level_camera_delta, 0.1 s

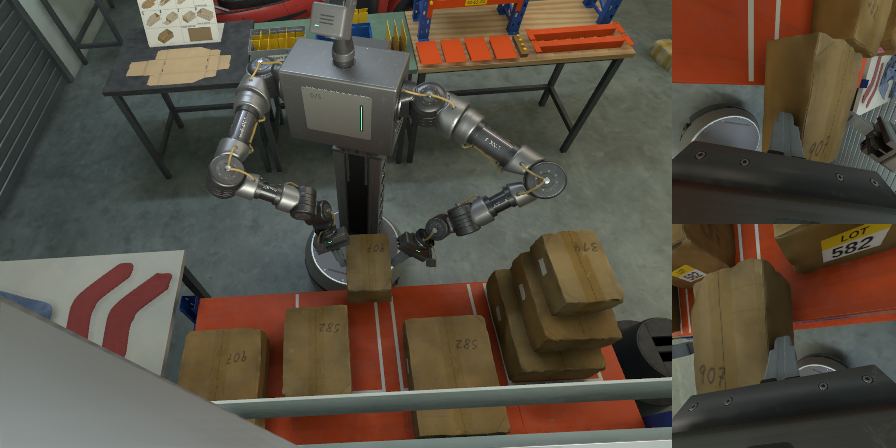R -46 1195 612, 34 85 -41, -94 30 -16, 0. L 126 1201 610, -63 75 -18, -77 -62 12, 0. Base. Camera 1318, -5 84 54, 100 6 0

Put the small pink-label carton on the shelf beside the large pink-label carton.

R449498503500498497500 L435497503500501503500 B500500500
